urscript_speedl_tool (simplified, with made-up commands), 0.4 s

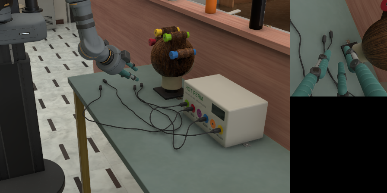R -51 553 1417, 45 60 66, 35 -80 49, 37. Base. Camera 659, 0 42 91, 100 0 0

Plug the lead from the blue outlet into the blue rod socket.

speedl(in_tool([0.031, 0.001, 0.133, -0.10, 0.50, -0.35]), a=5)
rq_move(182)
set_base([0.000, 0.000, 0.000])
